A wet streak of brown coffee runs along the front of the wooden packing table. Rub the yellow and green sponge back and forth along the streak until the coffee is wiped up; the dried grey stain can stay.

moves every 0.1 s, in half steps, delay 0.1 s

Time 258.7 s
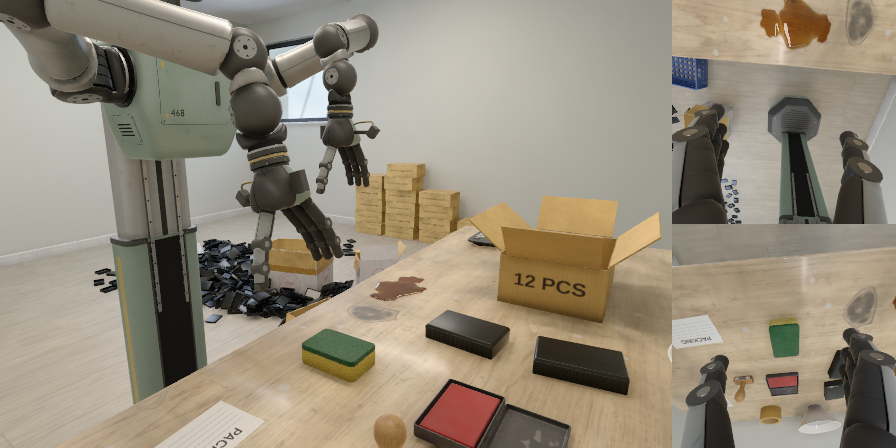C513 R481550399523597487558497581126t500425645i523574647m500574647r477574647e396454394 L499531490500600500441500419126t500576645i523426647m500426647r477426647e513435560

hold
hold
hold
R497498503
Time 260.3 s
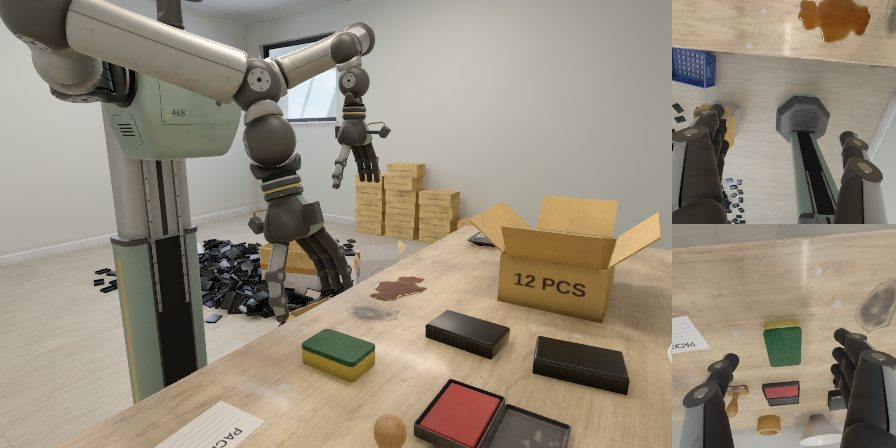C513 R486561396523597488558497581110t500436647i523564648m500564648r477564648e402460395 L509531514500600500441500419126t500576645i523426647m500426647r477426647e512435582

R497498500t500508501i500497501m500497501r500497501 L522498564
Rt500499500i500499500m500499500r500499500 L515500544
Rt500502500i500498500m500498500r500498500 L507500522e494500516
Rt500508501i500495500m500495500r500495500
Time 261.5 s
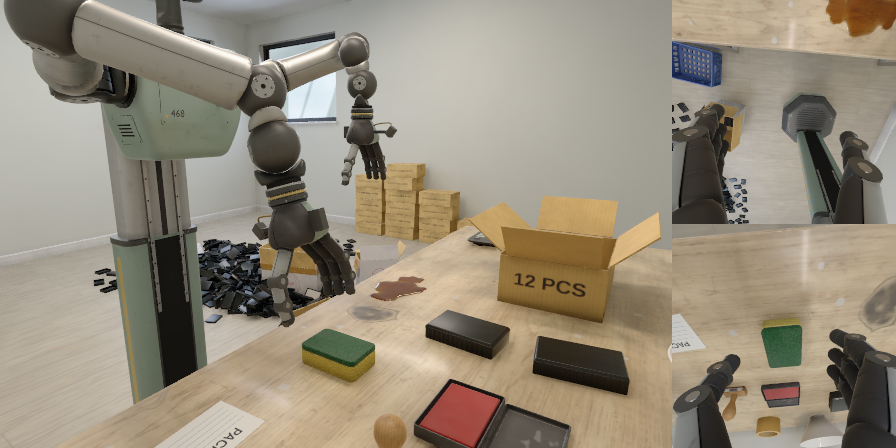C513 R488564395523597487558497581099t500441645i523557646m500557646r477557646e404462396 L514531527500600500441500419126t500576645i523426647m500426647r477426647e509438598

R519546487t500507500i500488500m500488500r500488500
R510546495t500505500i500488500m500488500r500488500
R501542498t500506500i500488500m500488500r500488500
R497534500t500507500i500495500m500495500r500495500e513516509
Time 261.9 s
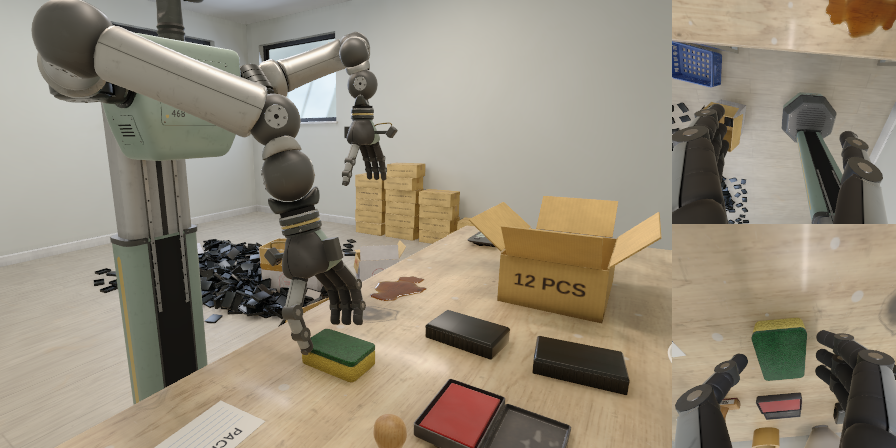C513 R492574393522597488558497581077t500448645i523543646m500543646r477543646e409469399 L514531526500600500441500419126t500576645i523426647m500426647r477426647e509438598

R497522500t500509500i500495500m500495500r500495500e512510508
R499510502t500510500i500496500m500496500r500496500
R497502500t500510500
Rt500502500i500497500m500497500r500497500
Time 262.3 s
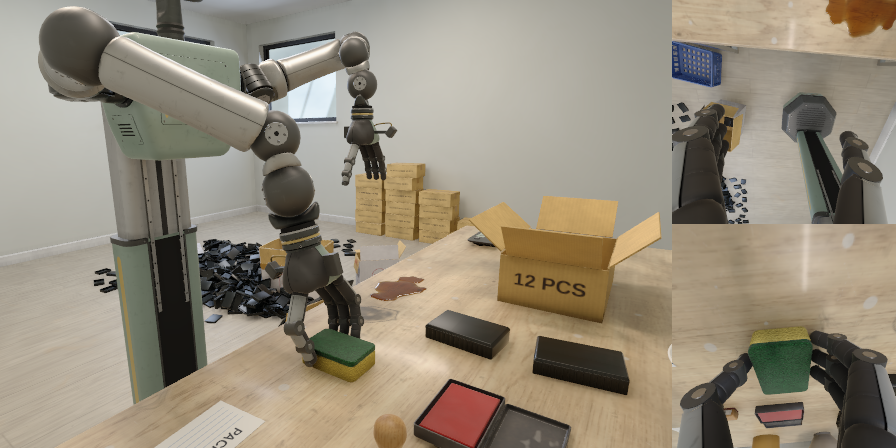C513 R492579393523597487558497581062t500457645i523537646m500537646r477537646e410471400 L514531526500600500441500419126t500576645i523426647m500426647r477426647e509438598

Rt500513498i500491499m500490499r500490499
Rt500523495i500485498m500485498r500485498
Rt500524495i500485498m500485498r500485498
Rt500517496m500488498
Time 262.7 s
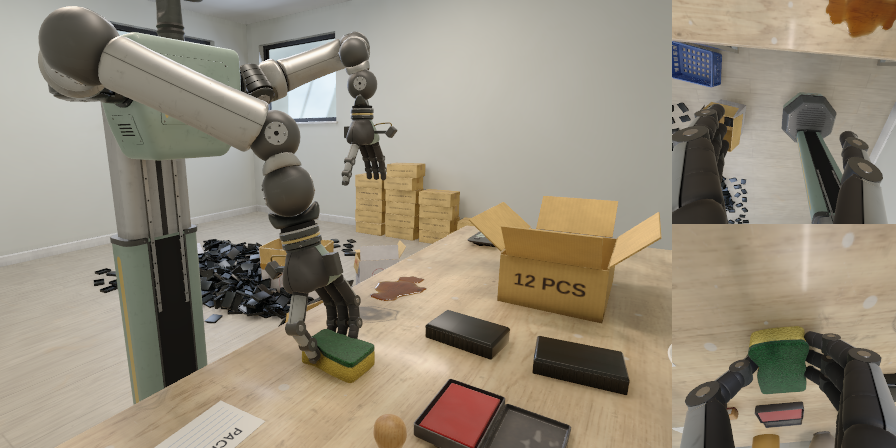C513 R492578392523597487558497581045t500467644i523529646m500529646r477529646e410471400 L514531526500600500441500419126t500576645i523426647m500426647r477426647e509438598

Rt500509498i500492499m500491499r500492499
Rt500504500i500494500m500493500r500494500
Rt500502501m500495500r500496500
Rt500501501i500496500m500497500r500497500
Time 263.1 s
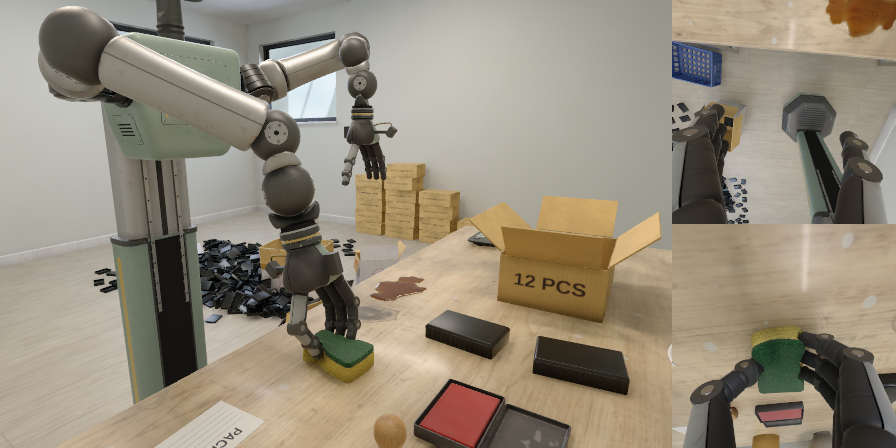C513 R492578392523597487558497581036t500470644i523524646m500524646r477524646e410471400 L514531526500600500441500419126t500576645i523426647m500426647r477426647e509438598

Rt500502500i500497500
Rt500502500r500498500
R496488502t500502500i500498500m500498500
R498468506t500502500r500498500
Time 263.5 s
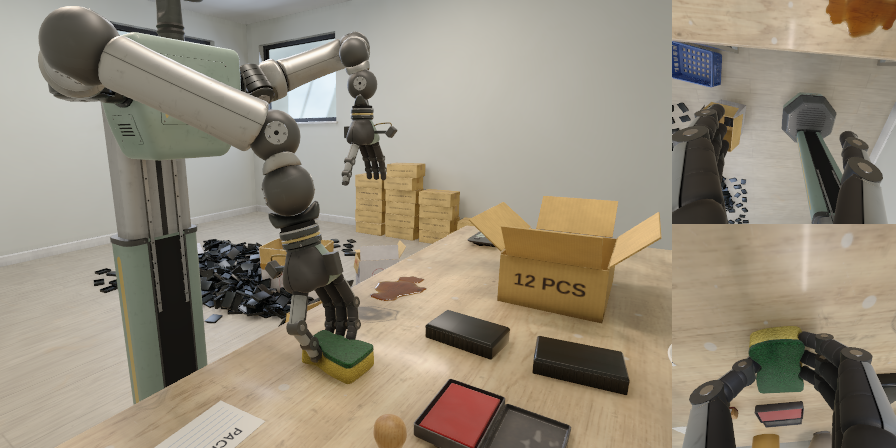C513 R492578393523597487558497581040t500466645i523525647m500525646r477524646e410471400 L514531527500600500441500419126t500576645i523426647m500426647r477426647e509438598

R505456525501496498500r500498500
R511454555501488498500
R517464578500484500500t500503499
R521482592499482502500
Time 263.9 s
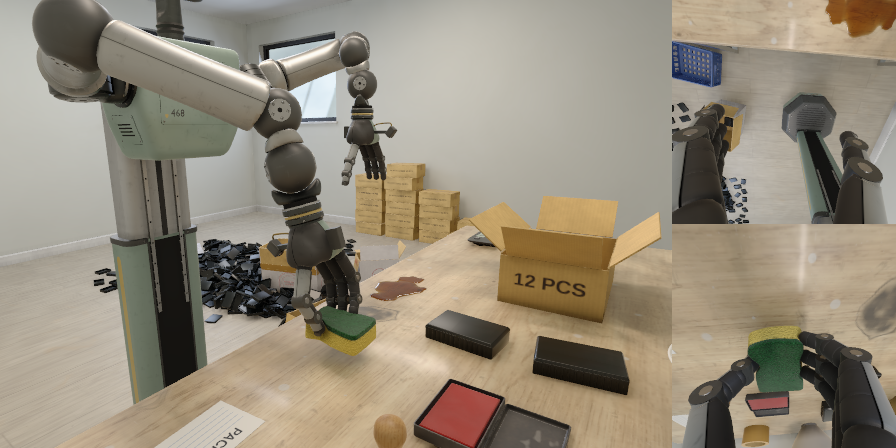C513 R494570400524596489554496584043t500464645i523525647m500525647r477525647e410467399 L514531526500600500441500419126t500576645i523426647m500426647r477426647e509438598

R521496598500480500500i500498499e542498528
R523500602500478500500e540498530
R521500598500480500500m500498500e541498533
R520498599500480500500i500498500
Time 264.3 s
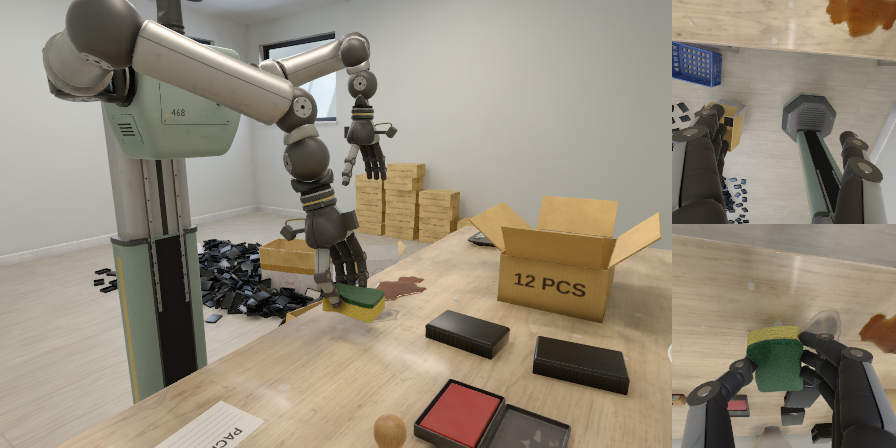C513 R499569422525597493540497592045t500463645i523525647m500525647r477525647e417465404 L514532527500600500441500419126t500576645i523426647m500426647r477426647e509438597

R520498599500480500500
R521498601501480498500
R521504598501480498500
R519508591500482500500m500497499
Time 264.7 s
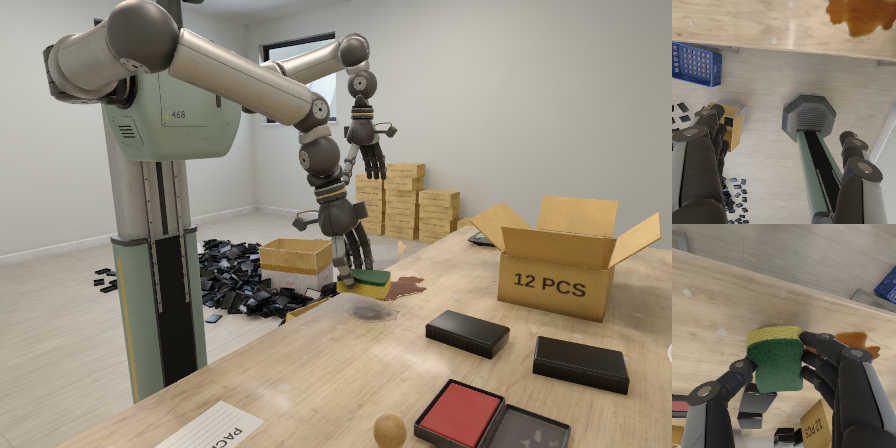C513 R504569444526596497526496597045t500463645i523526647m500526647r477525647e426466412 L514531527500600500441500419126t500576645i523426647m500426647r477426647e509439598

R514518573500484500500e537510543
R508530546500488500500
R503538524501492498500 L496498499
R499538510
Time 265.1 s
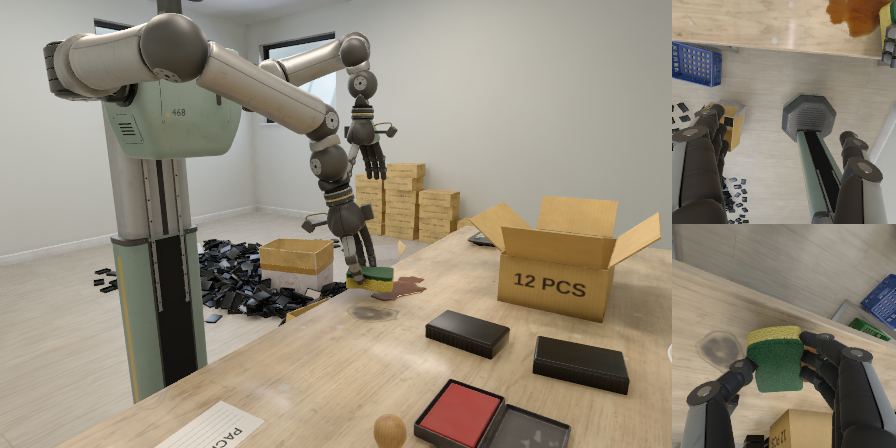C513 R507574458526597499515497599045t500463645i523526647m500526647r477525647e434468421 L514531527500600500441500419126t500576645i523426647m500426647r477426647e509438597

R497524503500500500500
R497510500
hold
hold
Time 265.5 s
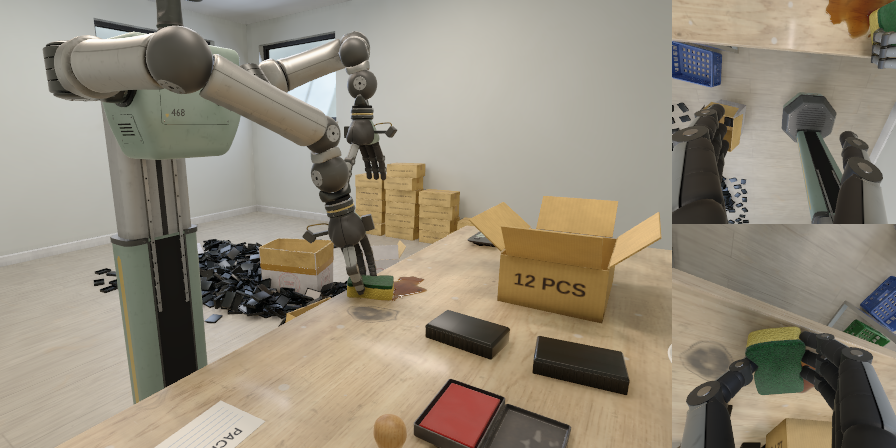C513 R508579459526597500515497599045t500463645i523526647m500526647r477525647e435472423 L514531527500600500441500419126t500576645i523426647m500426647r477426647e509438597

hold
R503500505
R516500519
R530498539
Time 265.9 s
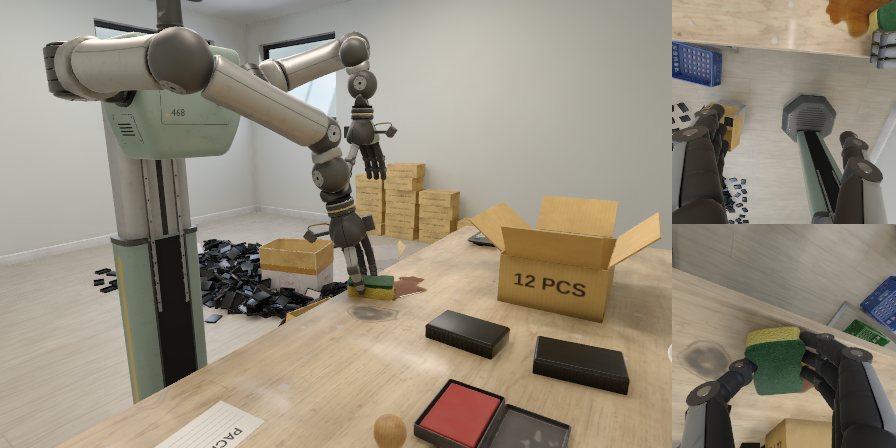C513 R509579460526597499515497599045t500463645i523526647m500526647r477525647e435472423 L514531526500600500441500419126t500576645i523426647m500426647r477426647e509438597

R541496554
R547494562
R550492562
R548492560
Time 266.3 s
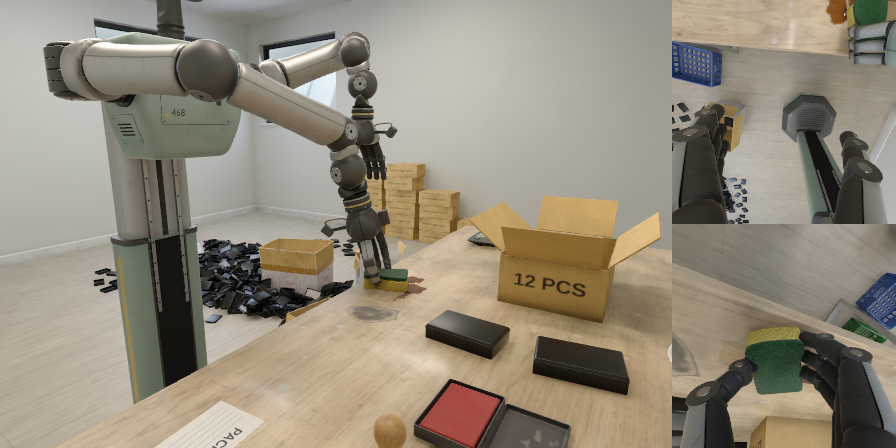C513 R519578472526597499515497599045t500462645i523526647m500526647r477525647e442475435 L514531527500600500441500419126t500576645i523426647m500426647r477426647e509438597

R545494558
R542496552
R533500542
hold
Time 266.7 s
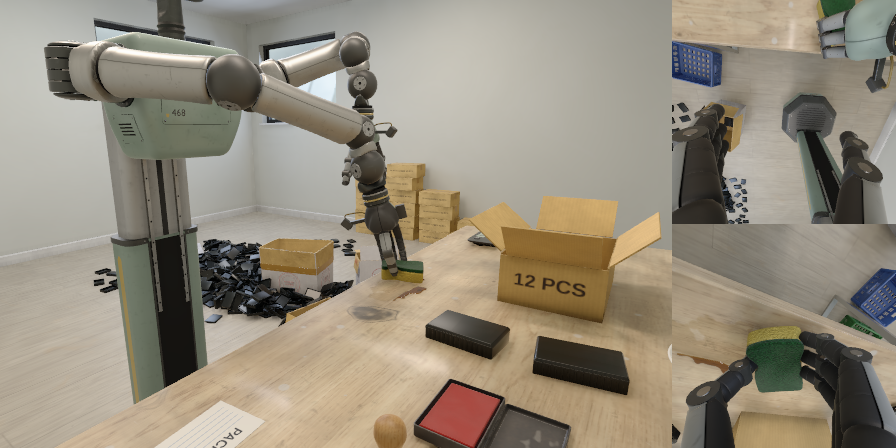C513 R529578484526597499515497599045t500462645i523526647m500526647r477525647e448478452 L514531527500600500441500419126t500576645i523426647m500426647r477426647e509438597

R492500488
R472500460
R457502439
R450502433
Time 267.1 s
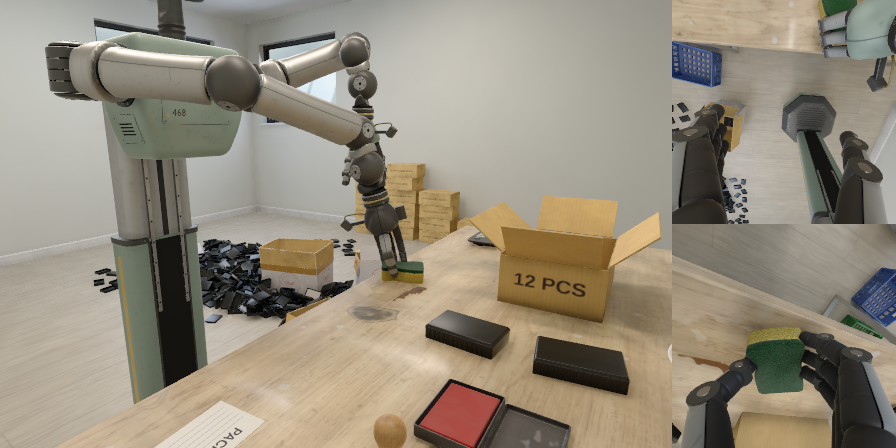C513 R527578480526597499515497599045t500462645i523526647m500526647r477525647e448478451 L514531527500600500441500419126t500576645i523426647m500426647r477426647e509438597

R450502433
R451502434
R451506434
R455508439
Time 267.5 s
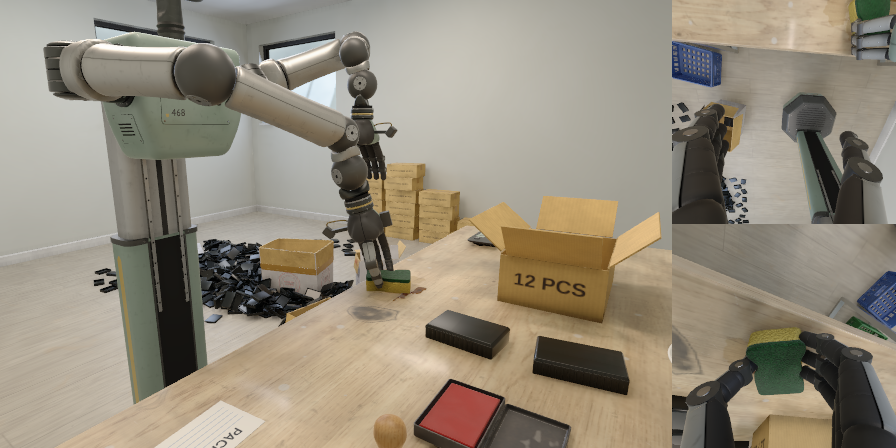C513 R517579466526596499515496599045t500463645i523526647m500526647r477525647e441476433 L514531527500600500441500419126t500576645i523426647m500426647r477426647e509438597

R462508452
R481508473
R506506502
R528502529
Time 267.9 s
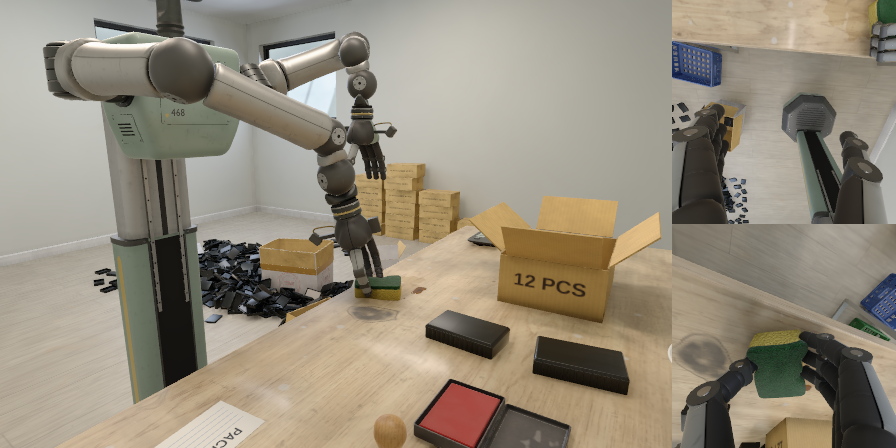C513 R512580458527596500515496599045t500463645i523526647m500526647r477526647e435476424 L514531526500600500441500419126t500576645i523426647m500426647r477426647e509438597

R543498548
R551496560r500498500
R550494562
R550494562
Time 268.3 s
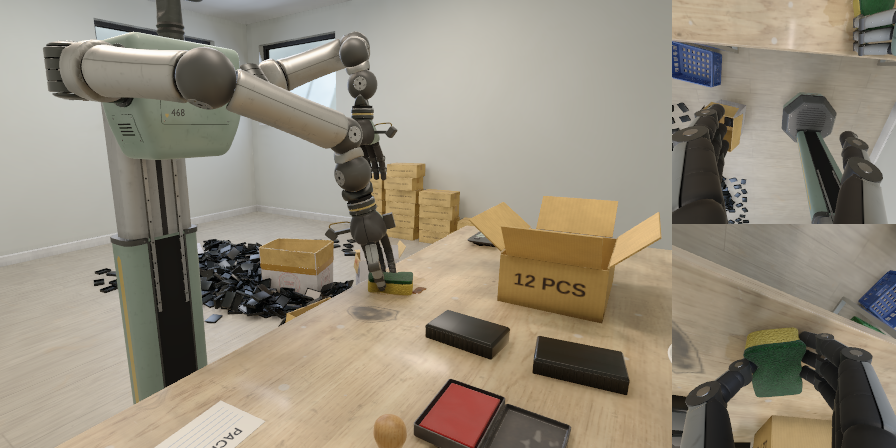C513 R521579467526597499515497599045t500462645i523525647m500526647r477525647e441478434 L514531527500600500441500419126t500576645i523426647m500426647r477426647e509438597

R550492559
R544492554
R531494540
R514494517
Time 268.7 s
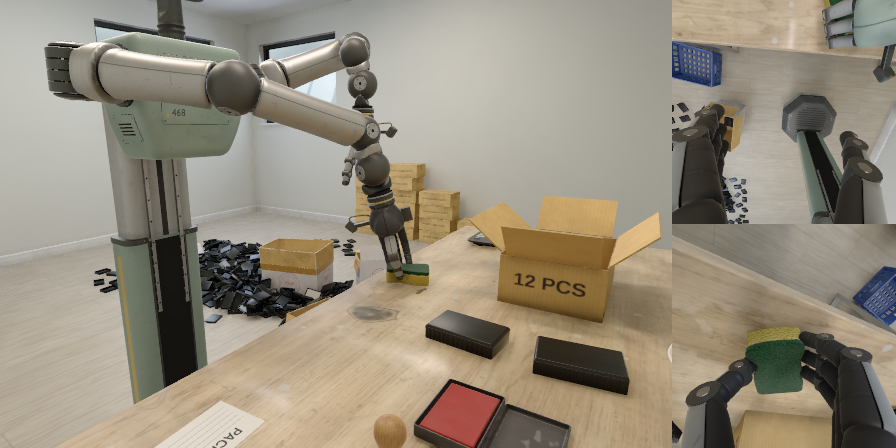C513 R532578480526597499515497599045t500463645i523526647m500526647r477525647e448480452 L514531527500600500441500419126t500576645i523426647m500426647r477426647e509438597

R492496485
R473500458
R460500442
R456500435
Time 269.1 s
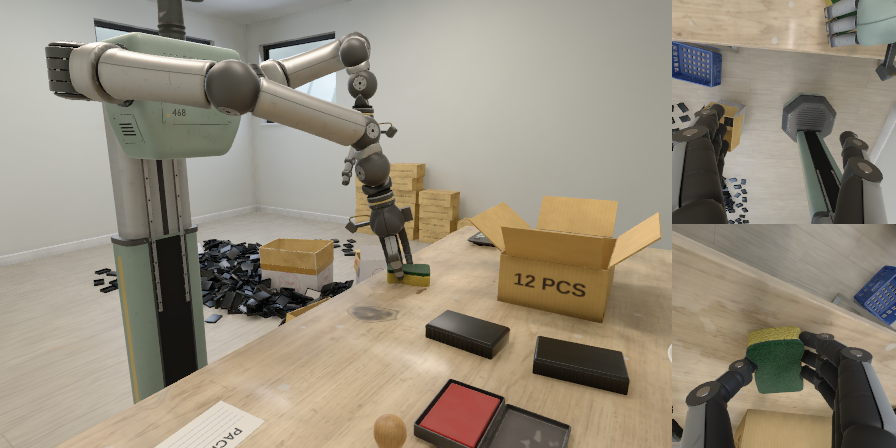C513 R531578477526597499515497599045t500463645i523526647m500526647r477525647e448480451 L514531527500600500441500419126t500576645i523426647m500426647r477426647e509438597

R456504435
R457506439
R456504435
R459506438
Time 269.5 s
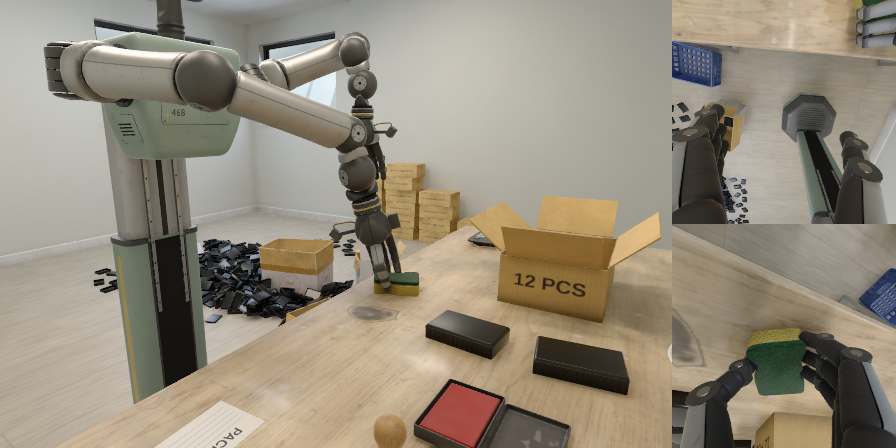C513 R521579462527596500515496599045t500463645i523526647m500526647r477526647e441479434 L514531527500600500441500419126t500576645i523426647m500426647r477426647e509438597

R467508450
R484506476
R508504507
R531502535r500497499
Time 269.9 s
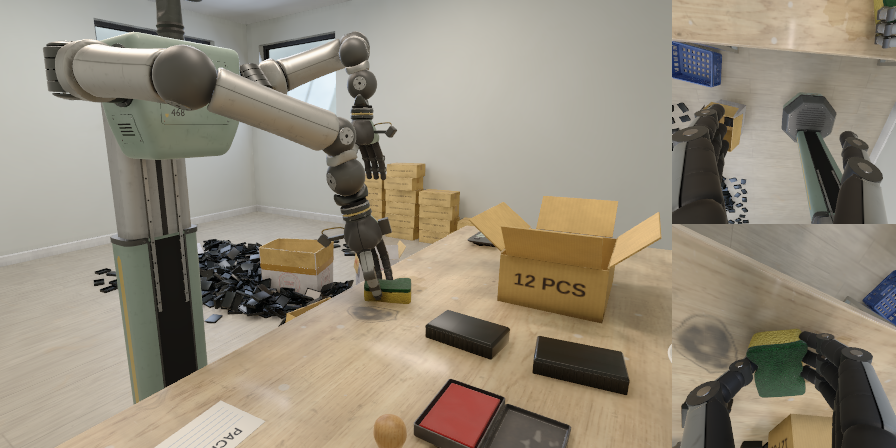C513 R516579454527596500515496599045t500463645i523526647m500526647r477526647e436479425 L514531526500600500441500419126t500576645i523426647m500426647r477426647e509438597

R549498556
R556496570
R558494574
R553492567
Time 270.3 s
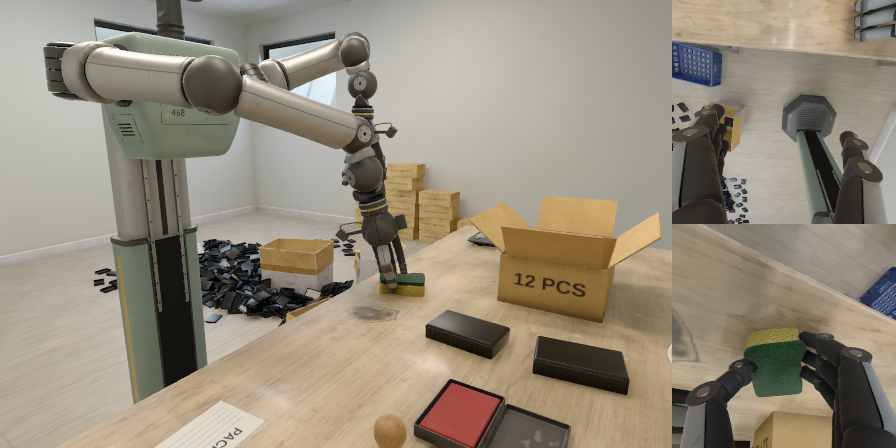C513 R527579465526597499515497599045t500462645i523525647m500526647r477525647e443480438 L514531527500600500441500419126t500576645i523426647m500426647r477426647e509438597

R539492550
R517492523
R492496491
R475498462
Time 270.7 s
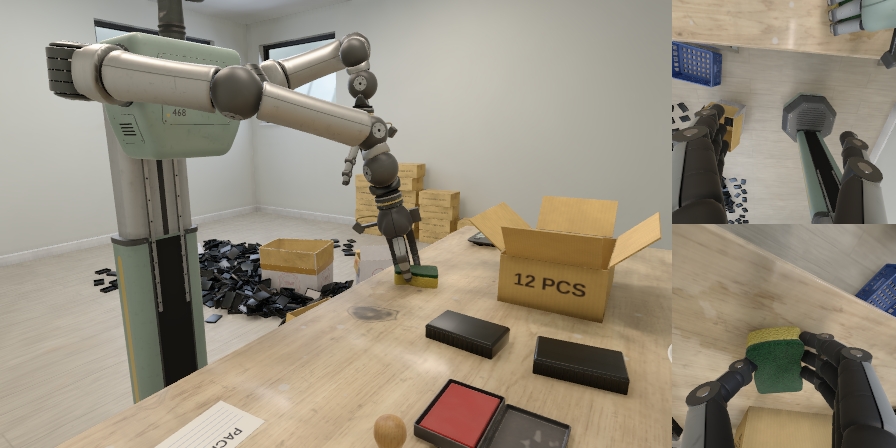C513 R535578474526597499515497599045t500463645i523526647m500526647r477525647e448482456 L514531527500600500441500419126t500576645i523426647m500426647r477426647e509438597

R464500447
R459502441
R459502443
R458502442
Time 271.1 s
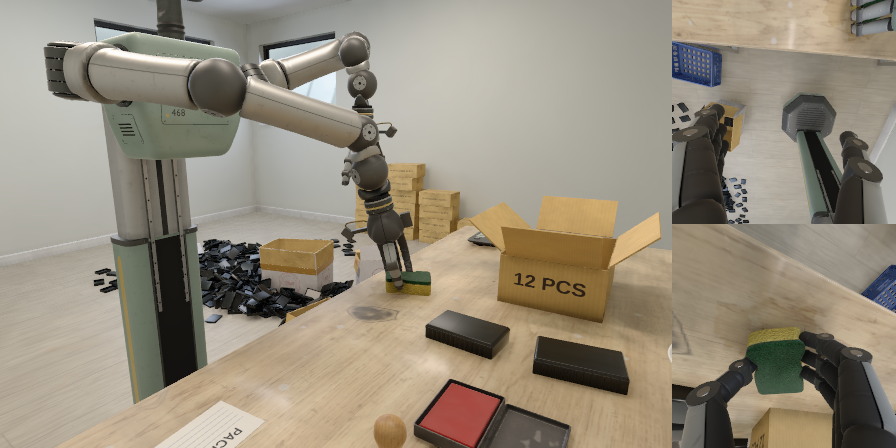C513 R527578463526596500515496599045t500463645i523526647m500526647r477525647e444481441 L514531526500600500441500419126t500576645i523426647m500426647r477426647e509438597

R459502441
R463504445
R470506455
R480506472
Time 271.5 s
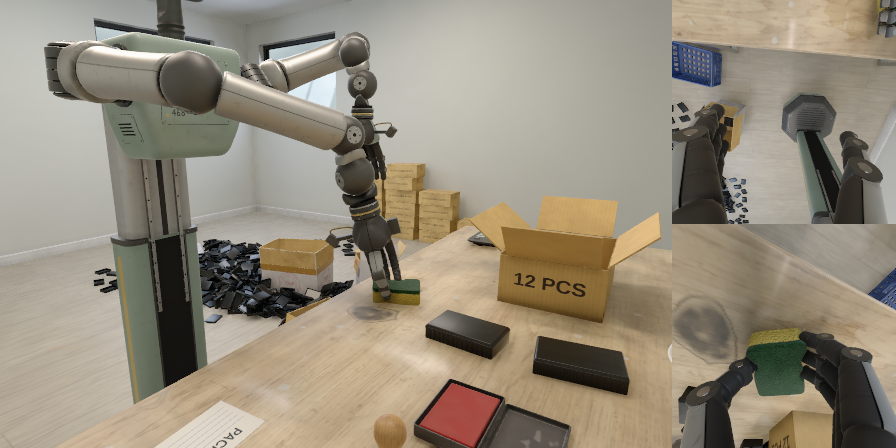C513 R520579451526596500515496599045t500463645i523526647m500526647r477526647e437480427 L514531527500600500441500419126t500576645i523426647m500426647r477426647e509438597

hold
hold
R496502499
hold
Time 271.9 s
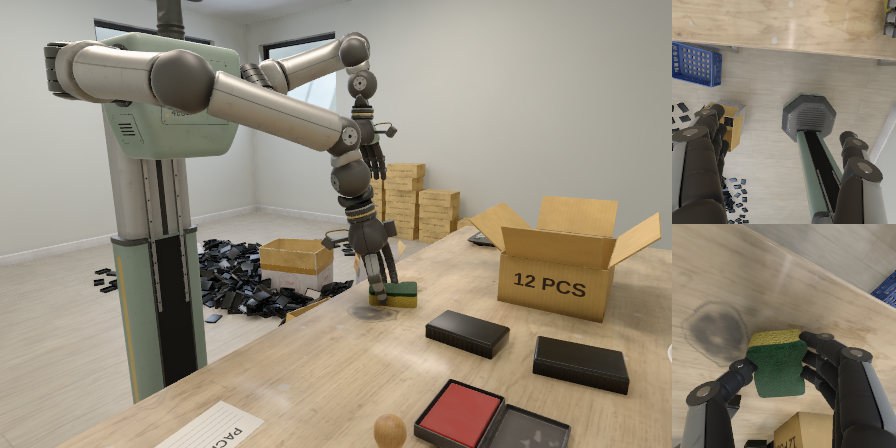C513 R518579449526596500515496599045t500463645i523526647m500526647r477526647e435480424 L514531527500600500441500419126t500576645i523426647m500426647r477426647e509438597

R495488496
R494468492
R487454475500506500500
R474454448500514500500
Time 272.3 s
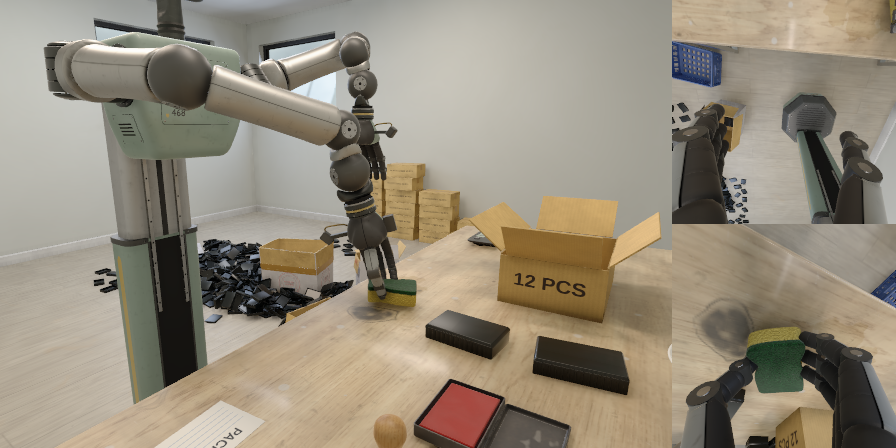C513 R517575447526597499515496599045t500463645i523526647m500526647r477526647e434479423 L514531526500600500441500419126t500576645i523426647m500426647r477426647e509438597

R462466425501520498500
R454482410500522500500
R453492404500522500500
R453496404500524500500e454494458
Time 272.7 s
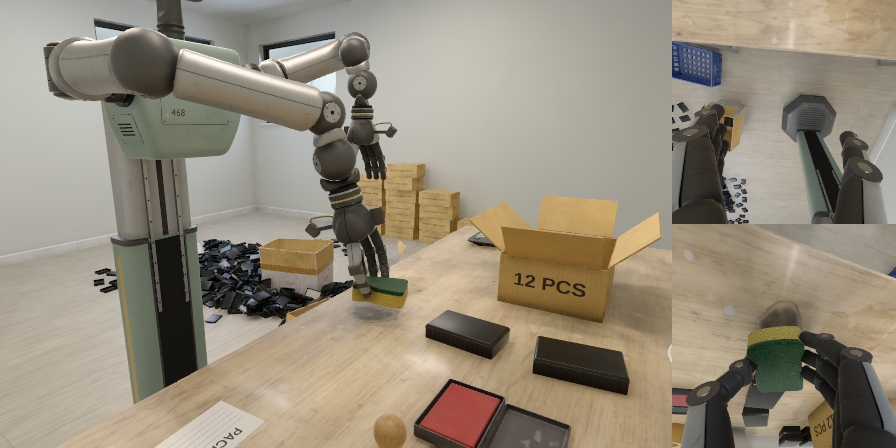C513 R509570430526596495530497595045t500463645i523526647m500526647r477526647e426475412 L514531527500600500441500419126t500576645i523426647m500426647r477426647e509438598

R453496404500524500500e456492462
R453496404500524500500e458494466
R452500406502524501500
R454504410500522500500
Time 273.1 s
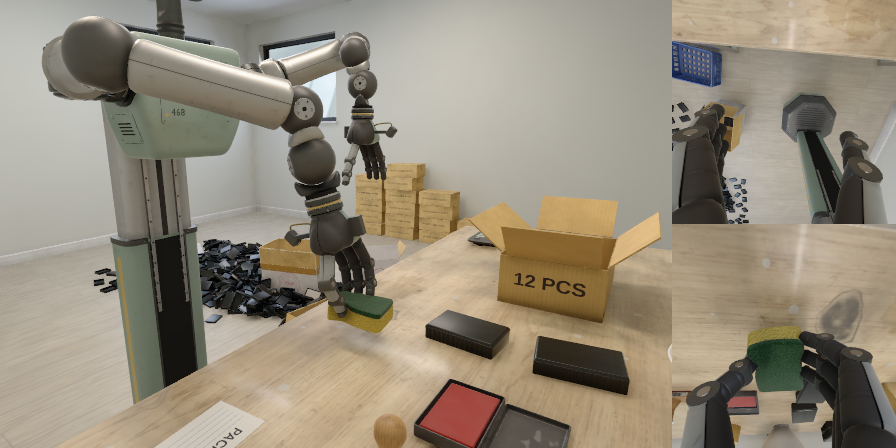C513 R500569409525597491547496588045t500463645i523526647m500526647r477526647e415473403 L514531527500600500441500419126t500576645i523426647m500426647r477426647e509438598

R462516425500518500500
R474528448500514500500
R485536471500508500500
R492538488
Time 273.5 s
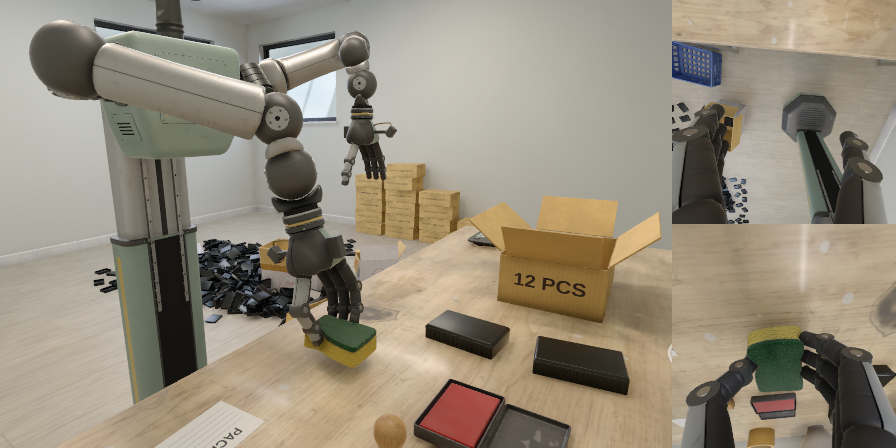C513 R493574394523597488558496582045t500463645i523526647m500526647r477526647e408476398 L514531526500600500441500419126t500576645i523426647m500426647r477426647e509438598

R497528497
R499512502498500499500
hold
hold
